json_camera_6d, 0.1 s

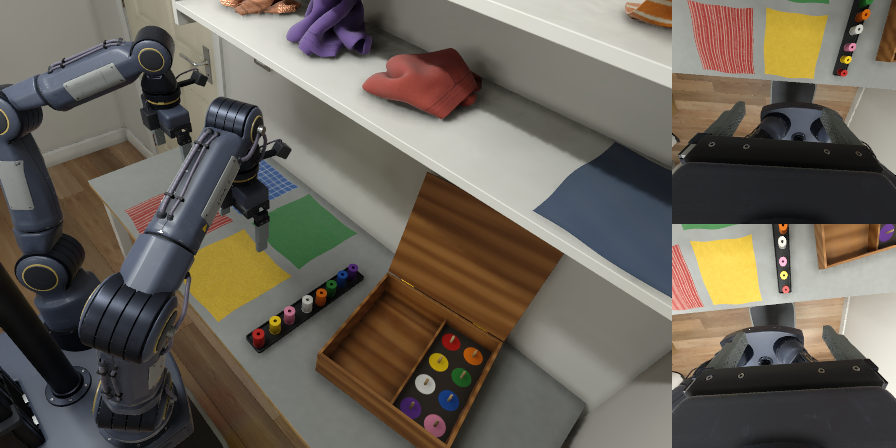R -177 4 815, -10 71 70, 68 56 -47, 110. L -352 -156 938, -10 71 70, 68 56 -47, 110. Base. Camera 1835, 10 -70 -70
{"right": {"position": [-0.177, 0.004, 0.815], "rotation": [0.724, -0.432, 0.538, 0.683, 0.562, -0.467], "gripper": 0.110}, "left": {"position": [-0.352, -0.156, 0.938], "rotation": [0.723, -0.432, 0.539, 0.683, 0.562, -0.467], "gripper": 0.110}, "base": [0.000, 0.000, 0.000]}

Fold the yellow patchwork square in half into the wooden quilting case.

{"right": {"position": [-0.177, 0.004, 0.815], "rotation": [0.724, -0.433, 0.537, 0.682, 0.563, -0.466], "gripper": 0.110}, "left": {"position": [-0.352, -0.156, 0.937], "rotation": [0.724, -0.433, 0.538, 0.682, 0.563, -0.466], "gripper": 0.110}, "base": [0.004, 0.017, -0.003]}
